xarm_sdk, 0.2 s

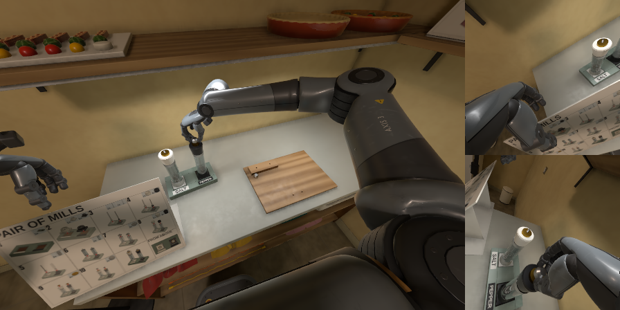R 631 -7 264, 2 -1 -100, 50 87 0, 18, tips 16 29 123, 25 65 125, 6 64 124, -13 41 58. L 434 356 337, -34 -9 -94, -90 -26 35, 59, tips 17 -9 124, 27 -85 125, 6 -85 125, -16 -85 121. Base. Head -16 47. Camera 127 -22 683, 66 -19 -73, -28 -96 0
right.set_servo_cartesian([631.3, -7.1, 264.4, 179.9, 1.0, 150.3])
right.set_gripper_position(163)
right.move_thumb(16.4, 29.4, 123.2)
right.move_index(25.1, 65.1, 124.8)
right.move_middle(5.6, 63.6, 124.0)
right.move_ring(-13.4, 41.0, 57.8)
left.set_servo_cartesian([433.8, 355.8, 336.5, 159.6, 0.6, -74.1])
left.set_gripper_position(526)
left.move_thumb(16.6, -8.8, 123.9)
left.move_index(27.0, -84.5, 124.8)
left.move_middle(5.6, -84.9, 124.7)
left.move_ring(-16.0, -85.0, 120.7)
base.move(0.0, 0.0, 0.0)
head.move(-16.0, 47.0)

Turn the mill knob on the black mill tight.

right.set_servo_cartesian([630.4, -6.1, 265.4, 179.4, 0.7, 132.8])
right.set_gripper_position(28)
right.move_thumb(18.3, 37.9, 120.7)
right.move_index(25.2, 60.4, 123.4)
right.move_middle(5.6, 61.9, 123.4)
right.move_ring(-13.3, 41.5, 57.2)
left.set_servo_cartesian([433.5, 355.9, 336.7, 159.6, 0.6, -74.1])
left.set_gripper_position(530)
left.move_thumb(16.7, -8.5, 123.8)
left.move_index(27.1, -84.7, 124.8)
left.move_middle(5.6, -85.1, 124.7)
left.move_ring(-16.1, -85.2, 120.7)
base.move(0.1, 0.0, 0.0)
